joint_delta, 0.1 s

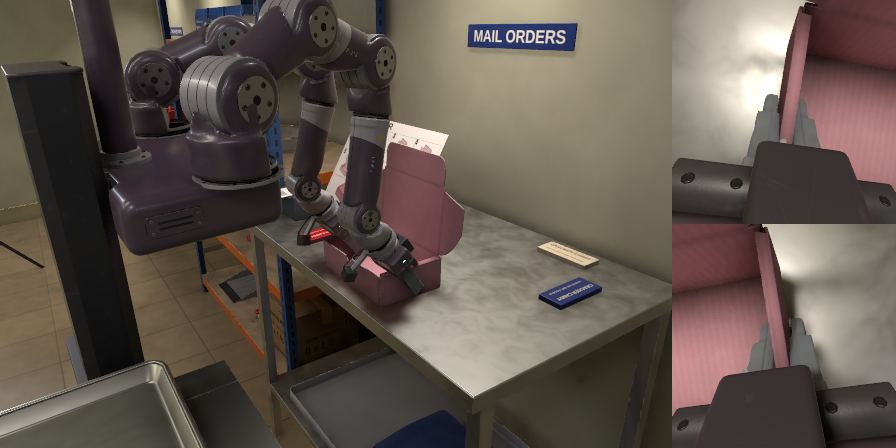R joints -15 59 41 92 14 -47 5, 436 -127 27, 57 -3 -82, -5 -100 0, 15. L joints -17 69 21 104 11 -49 4, 448 102 31, 57 -3 -82, -5 -100 0, 13. Torso joints 930. Base. Camera -204 -871 560, 49 79 -37, 84 -54 -4

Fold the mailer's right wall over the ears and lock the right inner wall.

R498523500479500494502497 L499505499495495502503494 T498
